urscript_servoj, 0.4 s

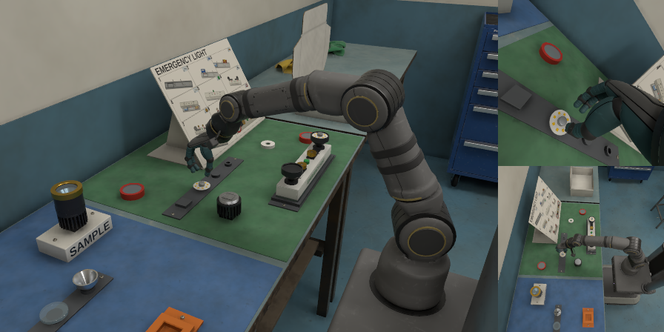R joints -15 21 -27 93 13 32 -5, 583 -53 836, 0 0 -100, 98 -18 0, 27, tips 12 19 104, 20 59 105, 5 60 105. Torso joints 353. Base. Camera 59 757 1357, 38 -80 -47, -90 -44 1
servoj([-0.2701, 0.3695, -0.4677, 1.6191, 0.2349, 0.5503, -0.0929])
rq_move(169)
set_thumb([0.012, 0.019, 0.104])
set_index([0.020, 0.059, 0.105])
set_middle([0.005, 0.060, 0.105])
set_torso([0.353])
set_base([0.000, 0.000, 0.0000])

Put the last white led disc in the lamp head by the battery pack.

servoj([-0.2540, 0.3923, -0.4378, 1.6797, 0.2621, 0.4659, -0.1219])
rq_move(176)
set_thumb([0.012, 0.021, 0.104])
set_index([0.020, 0.058, 0.105])
set_middle([0.005, 0.058, 0.105])
set_base([0.000, 0.000, 0.0001])
